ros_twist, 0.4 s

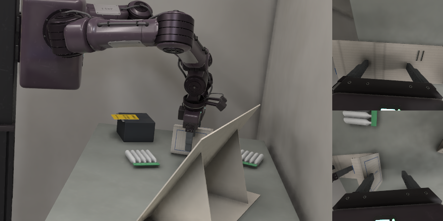R 490 -109 75, 10 23 -97, -38 -89 -25, 80. L 591 129 15, 1 0 -100, -42 -91 0, 109. Base. Camera -78 -1720 617, 27 93 -26, 96 -26 10

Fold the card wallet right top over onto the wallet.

right_twist: {linear: {x: 0.039, y: 0.092, z: -0.084}, angular: {x: -0.21, y: 0.09, z: 0.00}}
right_gripper: {position: 0.085}
left_twist: {linear: {x: 0.000, y: 0.002, z: 0.000}, angular: {x: 0.00, y: 0.00, z: 0.00}}
left_gripper: {position: 0.110}
cmd_vel: {linear: {x: 0.000, y: 0.000}, angular: {z: 0.000}}
